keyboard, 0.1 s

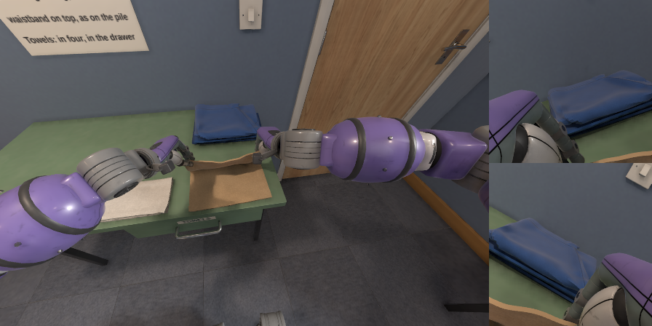R 45 372 370, -18 95 24, -15 -27 95, 0, tips 15 38 126, 19 51 126, 4 49 126, -12 47 122. L -166 363 330, 32 90 31, 15 27 -95, 0, tips 15 -37 126, 21 -52 126, 5 -51 127, -13 -47 122. Base. Head -9 49. Camera 1244, 0 75 66, 100 0 0

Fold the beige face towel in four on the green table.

R> d1 f5 s7 i2 L> d2 f5 s8 i2 j1
